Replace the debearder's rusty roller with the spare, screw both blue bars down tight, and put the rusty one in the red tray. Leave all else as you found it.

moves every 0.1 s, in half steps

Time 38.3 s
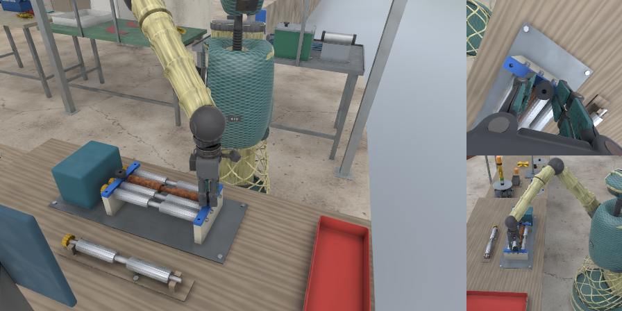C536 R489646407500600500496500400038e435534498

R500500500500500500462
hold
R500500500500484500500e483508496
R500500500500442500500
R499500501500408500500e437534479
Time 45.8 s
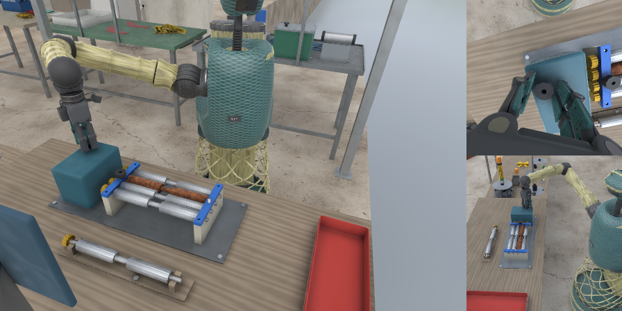C536 R387636455501600500564500423045e331595559

hold
hold
hold
R501480501
R504460499499504501503
R522452485499526501500
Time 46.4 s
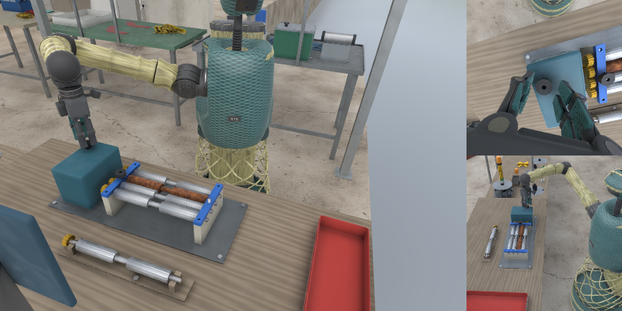C536 R387631454500600500561499420048e332593560

R544458471500552500503
R559476457500574500500e539426457
R567494452500586500503e543430450
R567510452500590500500e546432447
R567518452500590500503e551434446
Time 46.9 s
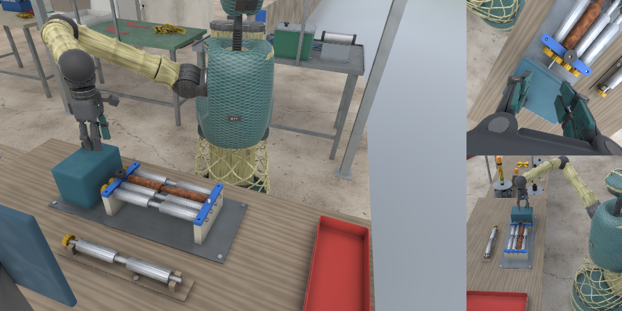C536 R403628443500600500491500400056e343574548

R570524450499590501500e556436443
R569532451497588500500e558444445
R557538459497574500500e548460451
R540538472499554499500
R522524485499528499500
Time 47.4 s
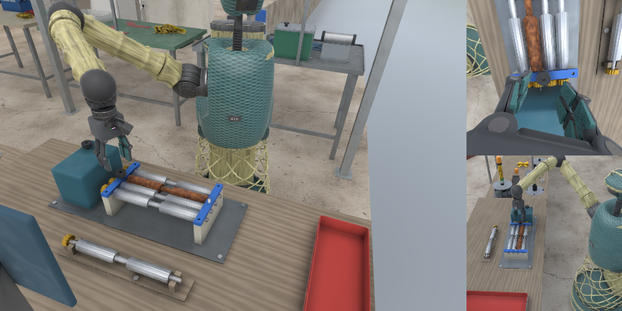C536 R418637432500600501432500427057e356560534

hold
hold
hold
hold
hold
hold
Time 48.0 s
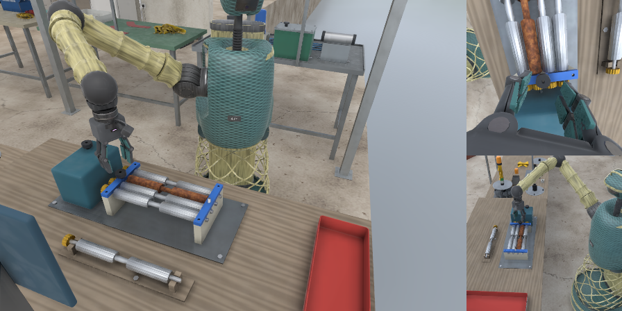C536 R418637432500600500431500427057e357560533

R504524502500502500487
R507548502e496512490
R506554500e494518487
R501544501
R501522501
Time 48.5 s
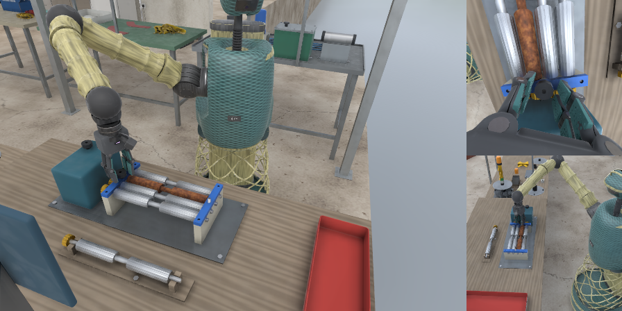C536 R419648432500600500430500428044e356562530

hold
hold
R500500500
R500500500500500500460
R500500500500500500460
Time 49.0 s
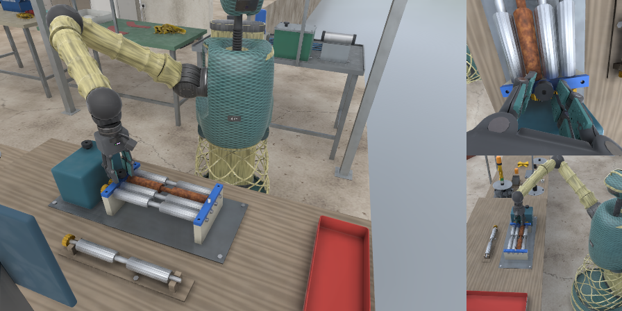C536 R419648432500600500431500428033e356563530

R500498500500500500460
hold
R500498500500492500500
R501500499500454500500e489518497
R501500499500414500500
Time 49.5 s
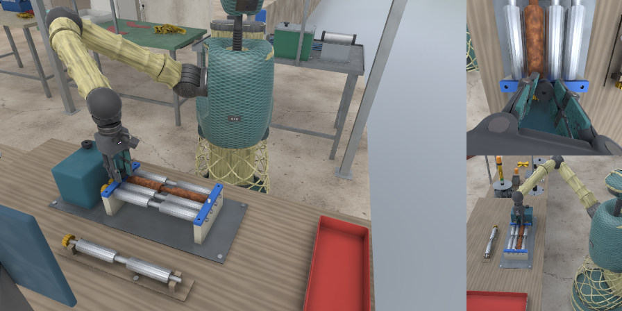C536 R419648432500600500449500414031e355564530

R500500500500396500500e479536495
R500500500500392500500
R500500500500390500500e480536493
R501500499500392500500
R501500499501394499500e485532495
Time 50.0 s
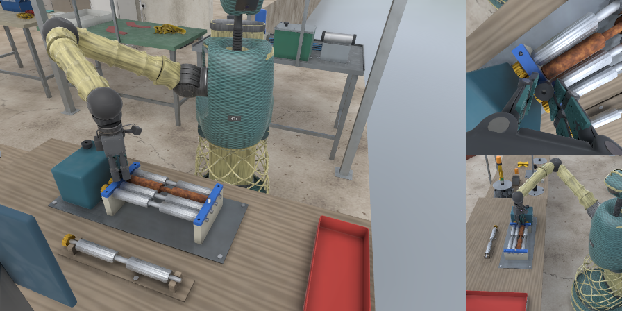C536 R419648432500600500545500411031e350573529

R501500499501396499500
R501500499501396499500e487528495
R501500499501396499500
R501500499501396499500e490524492
R501500499501398499500
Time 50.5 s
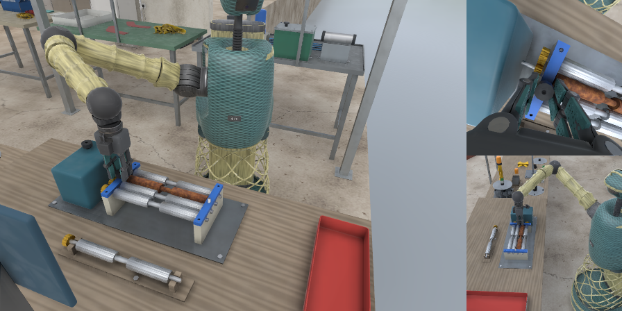C536 R419648432500600500599500487031e347580528

R501500499501398499500e493522493
R501500499500396500500
R501500499500396500500e495520494
R501500499501398499500
R503500500501398499500e496518493
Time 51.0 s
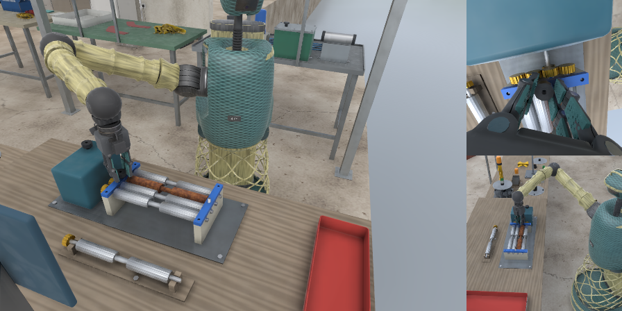C536 R419648432500600500567500574030e345585527

R504500499500396500500
R504500499501396499500e496518493
R504500499501398499500
R503500500501398499500e497516494
R503500500501396499500
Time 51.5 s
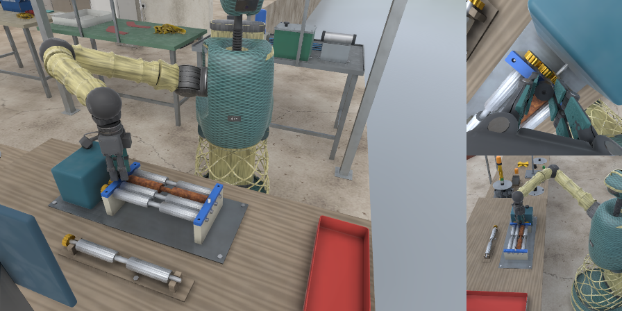C536 R418648432500600500477500597030e344589526

R503500500501396499500e497514494
R504500499501396499500
R504500499501398501500e499516490
R503500500501398501500
R503500500501396499500
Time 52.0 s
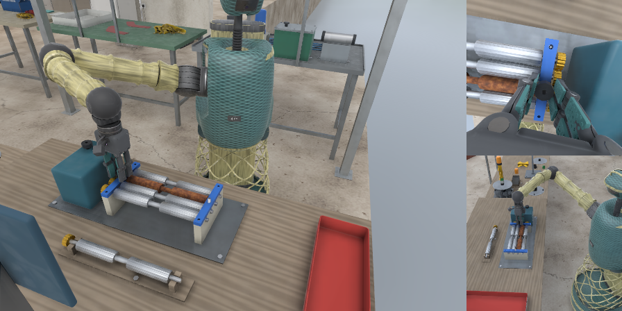C536 R418648432500600499407500536030e343593525

R503500500503396500500e499512493
R503500500501398501500
R503500500500398500500
R503500500500400500500e499512496
R503500500500432500500
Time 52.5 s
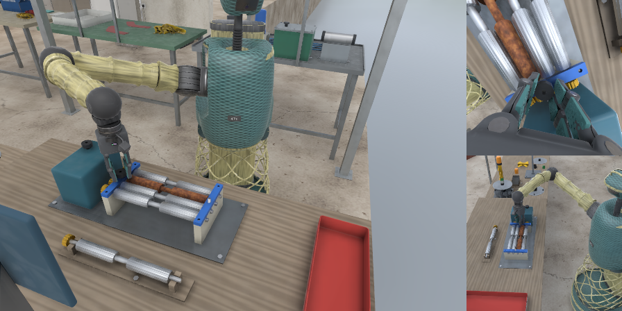C536 R419648432500600499415500447030e342596524

R503500500500472500500
hold
hold
R503500500500500500511
hold
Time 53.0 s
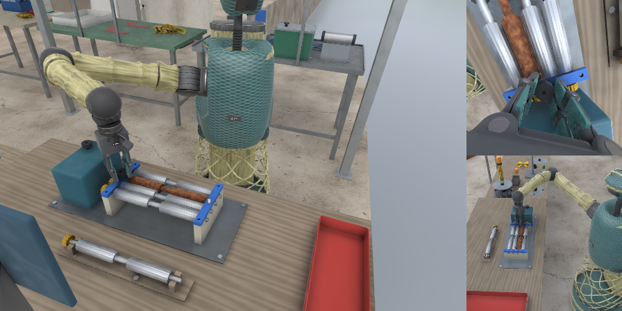C536 R419648432500600499419500442035e342597524

hold
hold
R501500501500504500500
R500500500500536500500
R500498500501576501500e503492500
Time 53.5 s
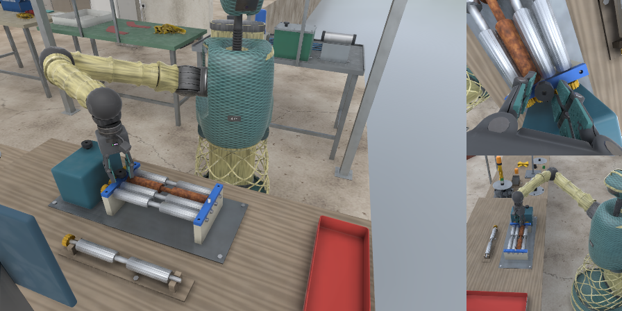C536 R419648432500600500409500458042e342596524

R501498501501598501500
R503498500500602500500
R501498501499602501500e501488504
R501498501499602501500
R501500499500604500500e503492500
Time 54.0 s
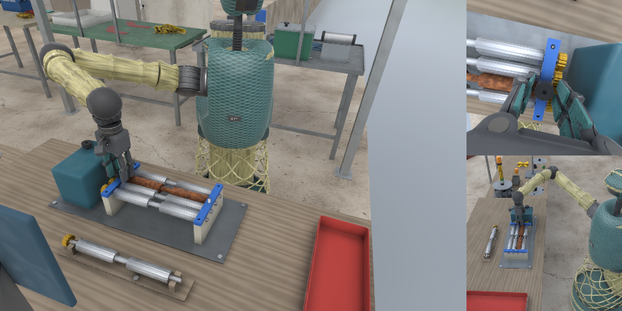C536 R419648432500600500414500551042e343593525

R501500499500604500500
R500500500500602500500
R501498501500602500500e503488503
R501498501500602500500
R500500500501602501500e504488502
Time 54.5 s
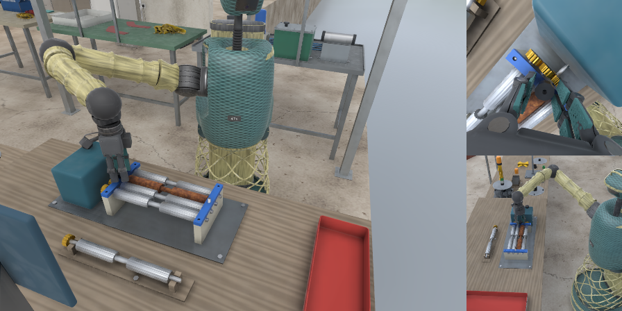C536 R419648432500600500493500600042e344590526

R500498500501604501500
R501498501499604501500
R501498501499602501500e504486504
R500498500500602500500
R501500499500602500500e506484503
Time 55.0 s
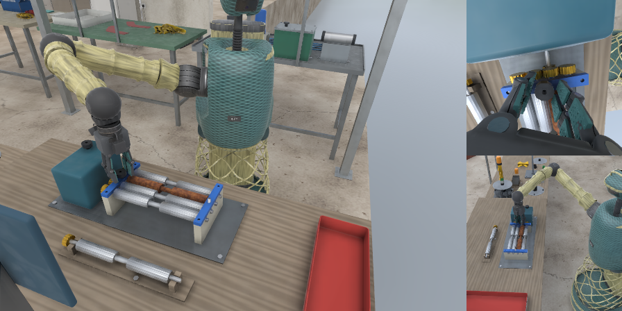C536 R418648432500600500578500562042e345585527

R500498500500602500500
R501498501501602501500e506484503
R500498500501604501500
R500500500499604501500e507480505
R501498501499602501500
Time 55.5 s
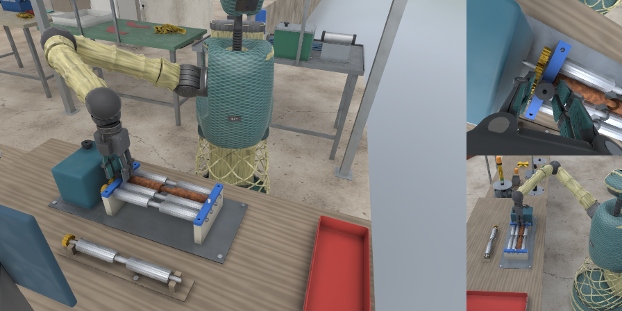C536 R418648432500600500596500471042e347580528

R501498501500602500500e508480503
R501500499500602500500
R500500500500602500500e510478505
R501498501500602500500
R503498500499604501500e513474505
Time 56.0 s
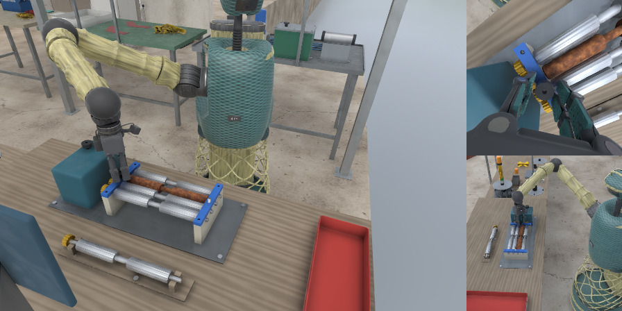C536 R419648432500600500530500405042e350573529

R500498500499604501500
R500498500500606500500e515472505
R501498501500608500500
R501500499500608500500e520466504
R500498500500582500500
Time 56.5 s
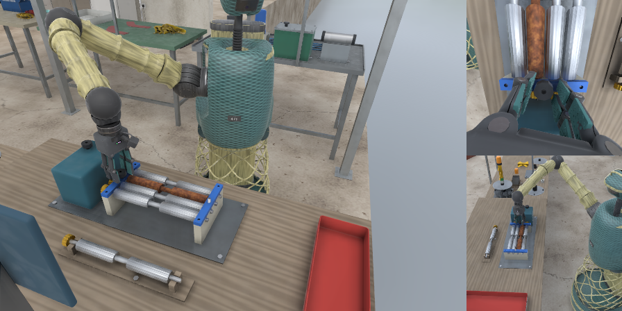C536 R419648432500600500437500422042e355565530

R500498500500540500500
hold
hold
R501500501500500500460
R501500501500500500460
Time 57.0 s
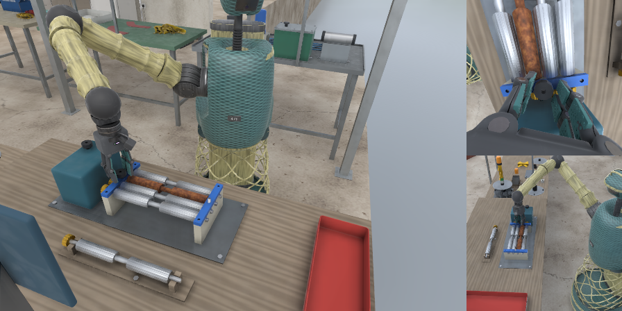C536 R418648432500600500430500429035e356563531

R501498501499500501460
hold
R501498499500492500500
R501498499500454500500e489520497
R501498499500414500500e479534495
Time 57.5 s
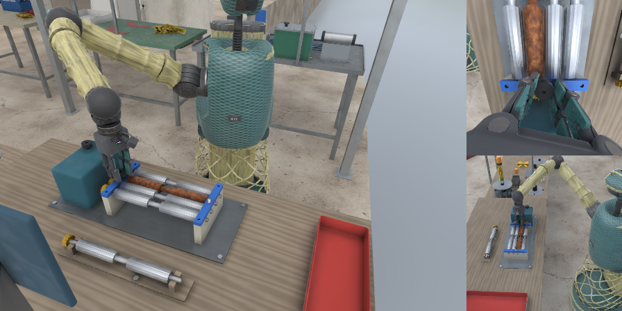C536 R418648432500600500448500415030e355565531

R500498500500394500500
R500498500500392500500e480536493
R500498500500394500500
R501498501500394500500e485532495
R500498500500396500500
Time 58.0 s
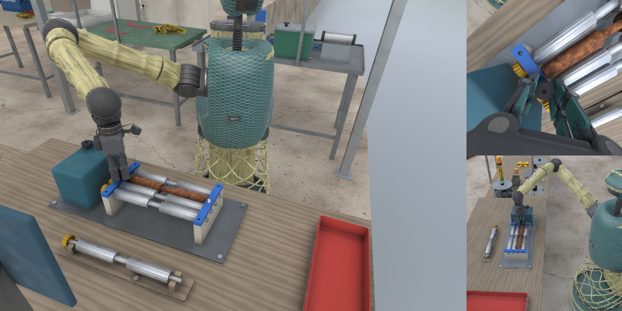C536 R418648432500600500544500410030e350573529

R499498501501398499500e486528497
R500498503501398499500
R500498503501396499500e489526497
R500498503500396500500
R499498501500398500500e489524497
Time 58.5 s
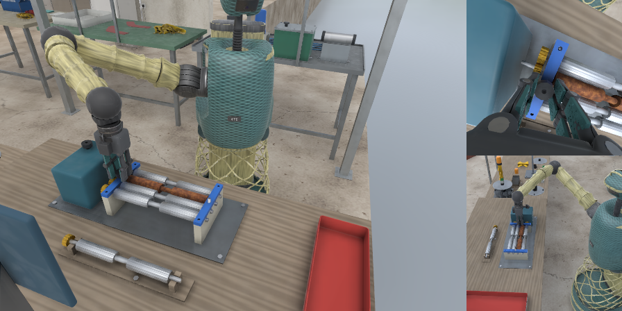C536 R419648432500600500599500485030e347580528

R497498503501398499500
R497498503501398499500e492522497
R497500503501396499500
R497500503501396499500e493522495
R497500503501398499500
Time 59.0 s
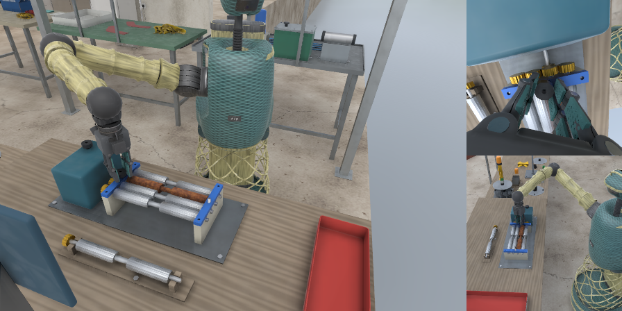C536 R419647432500600500569500573030e345585527

R496500501501398499500
R496500501503398500500e494516497
R497500500503396500500
R497500500503396500500e496518493
R497500500501398501500
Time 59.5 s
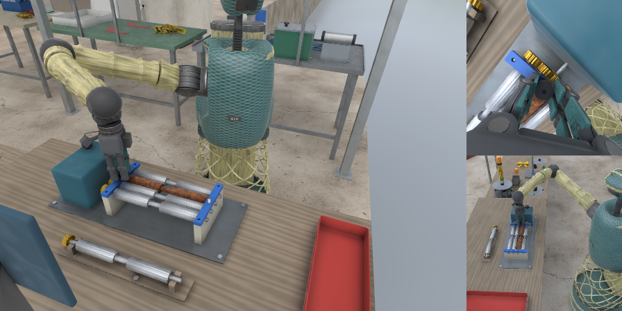C536 R419647432500600499479501598030e344590526

R497500500501398501500
R499500499501398501500e497514494
R499500499501398501500
R499500499501396501500
R499500499501396501500e497516494
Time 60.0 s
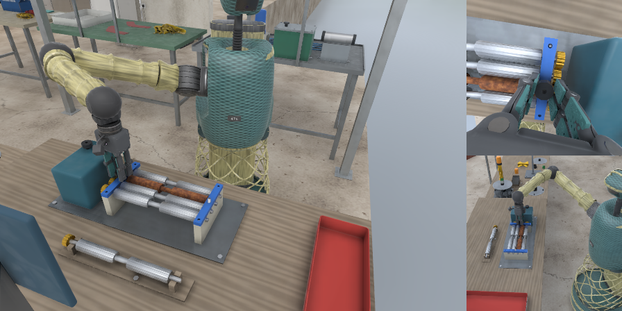C536 R419647433500600500408500538030e343593525

R499500499500398500500
R500500497500398500500
R501500499501396501500
R501500499500398500500e497512497
R501500499500428500500
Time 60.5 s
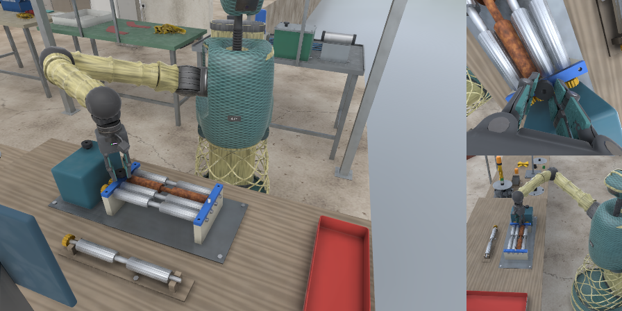C536 R418647432500600500414500448030e342596525

R501500499500470500500
hold
R501500499500500500500
R501500499500500500512
hold
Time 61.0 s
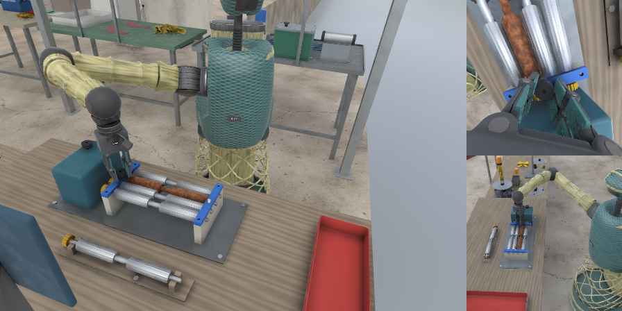C536 R418647432500600500418500442038e342597524

hold
hold
R501498501500502500500
R501500501500532500500
R501500501500572500500e501496501
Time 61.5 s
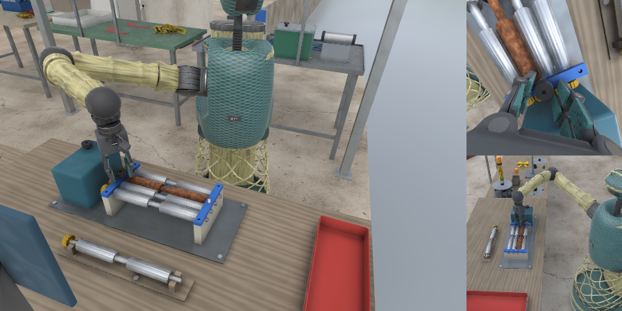C536 R418647432500600500410500457042e342596524

R503498500500596500500
R501498499501602501500
R500498500500602503500e503488500
R501500501499602501500
R501500501500604500500
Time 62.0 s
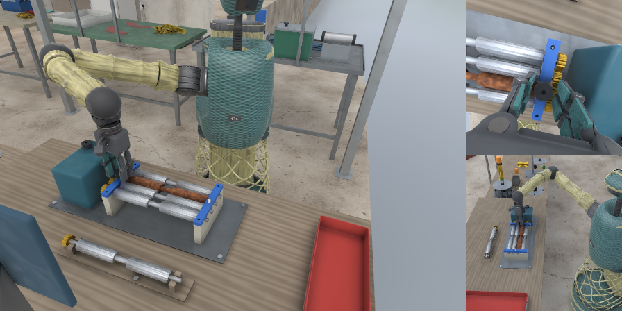C536 R418647432500600500413500549042e343593525

R501498501500604500500e504488502
R503498500499602501500
R500498500500602500500e504490502
R500498500500602500500
R500500500501604501500e504488502
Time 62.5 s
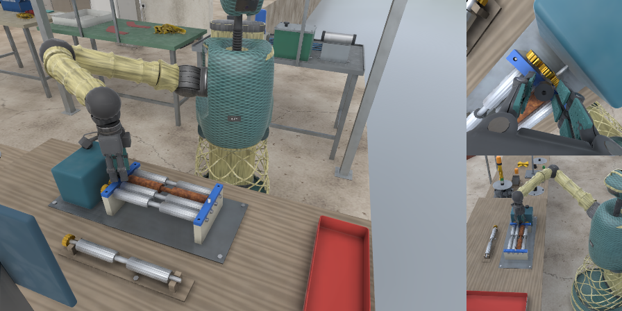C536 R418647432500600500491500600042e344590526

R503498500501604501500
R503498500500602500500
R501500501499602501500e504486504
R500498500499602501500
R500500500500602500500e504488502
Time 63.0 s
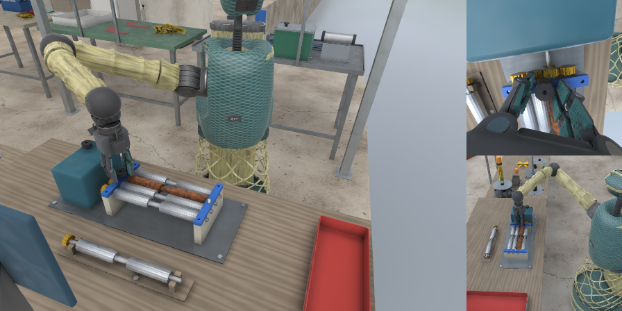C536 R418647432500600500577500564042e345586527

R503498500500602500500
R501498501500604500500e506484503
R500498500500604500500
R500500500500602500500e508480503
R500500500501602501500
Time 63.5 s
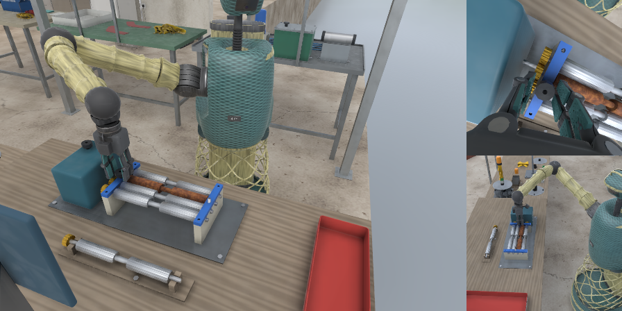C536 R418648432501600500596499473042e347581528

R503498500501602501500e508478503
R503498500499602501500
R500500500499604501500e508478506
R500498500500604500500
R503498500500602500500e513476505
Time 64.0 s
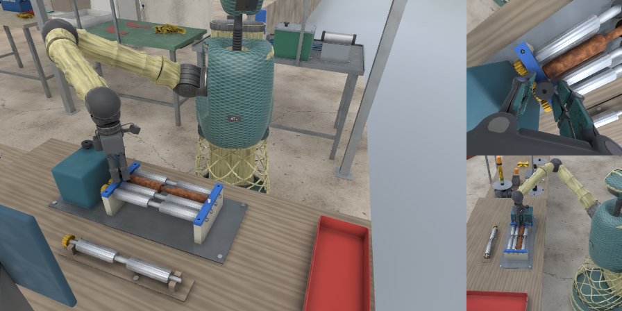C536 R418647432500600500531500405042e350574529

R501498501500602500500
R500498500499606501500e514472506
R500496500499608501500
R501498501500608500500e520466504
R501500501500586500500
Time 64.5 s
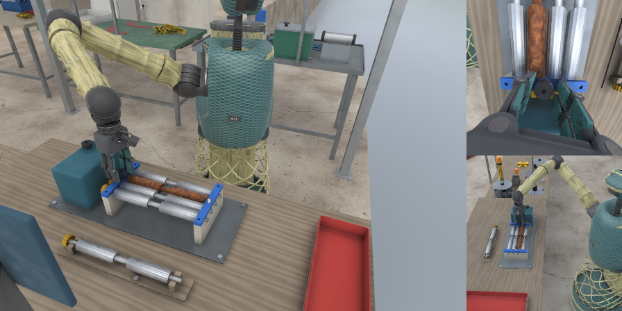C536 R418647432500600500438500421042e354565530

R500500500500544500500
hold
R501498499500502500500
R503498500
hold
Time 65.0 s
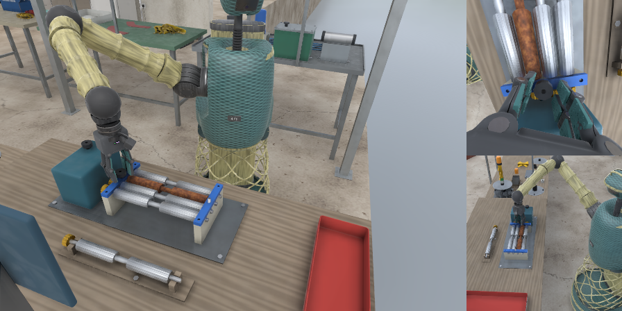C536 R418647432500600500429500429042e356563531

R501500501500498500460
R500500500500498500460
R500500500500500500460
R500498500499500501470
hold
hold
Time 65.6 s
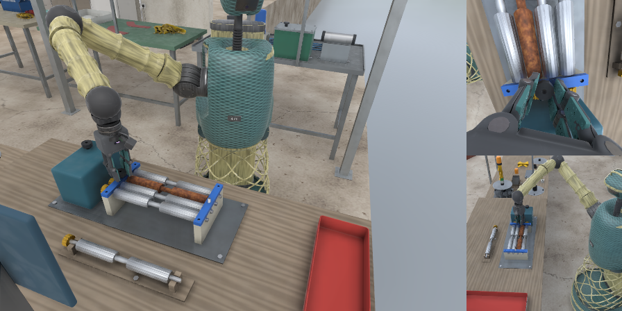C536 R419647432500600500430500429029e356563531

R500498500500480500500e493512498
R500498500500438500500e485528495
R500498500500406500500
R500498500500394500500e480534493
R500498500500392500500
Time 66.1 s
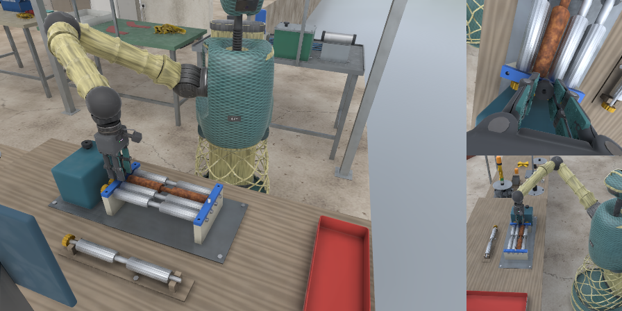C536 R419647432500600500483500401029e352569530

R500498500500394500500e485534492
R500498500500396500500
R499498501501398499500e486530497
R500500500500398500500
R499500501500396500500e489524497
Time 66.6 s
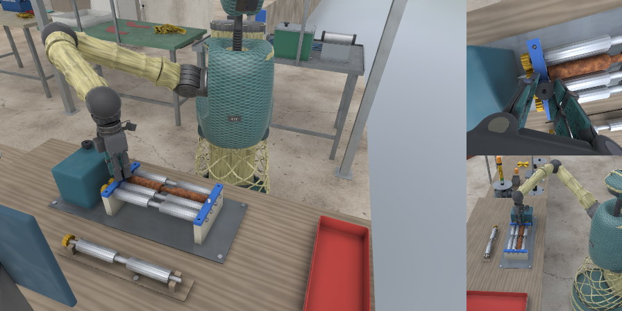C536 R419647432500600500573500431029e348577529

R499500501500396500500
R499500501501398499500e490524495
R499500501501398499500
R499500501500398500500e492522497
R499500501500396500500
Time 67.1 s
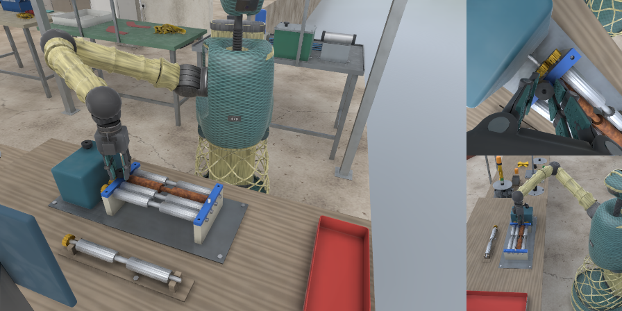C536 R419647432500600500598500521029e346583527

R499500501500396500500e493520495
R499500501500398500500
R499500501501398499500e495520494
R499500501501396499500
R499500501500396500500e496518496
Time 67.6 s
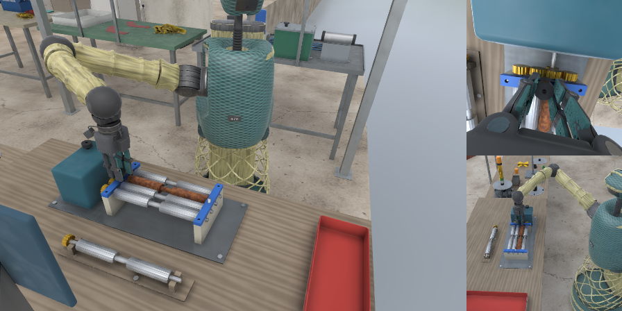C536 R419647432500600500538500593029e344588526

R499500501500398500500
R500500500501398501500e497514494
R500500500501396501500
R499500499500396500500
R499500499500398500500e496516496
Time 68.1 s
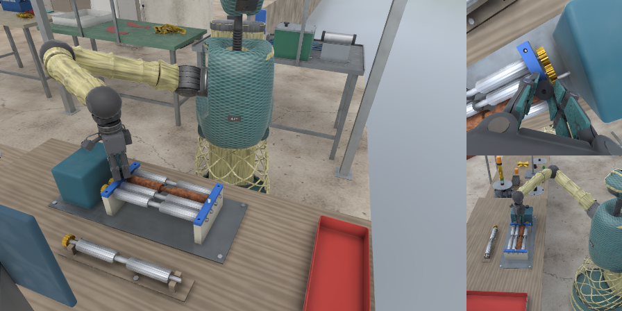C536 R419647432500600500445500584029e343591526

R499500499500398500500
R500500500500396500500
R500500500500396500500e499512496
R500500500500398500500
R500500500500398500500e499512496
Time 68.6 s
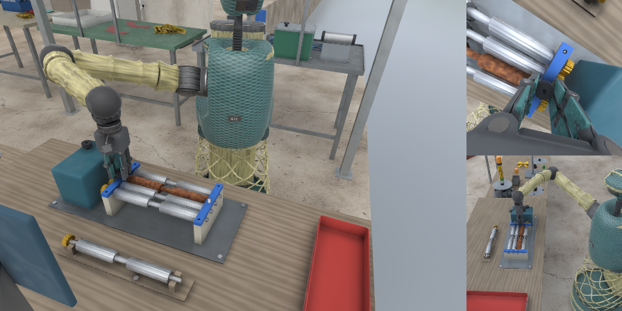C536 R418647432500600500400500502029e343595525

R501500499500396500500
R501500499500406500500e499516493
R501500499500444500500
hold
hold
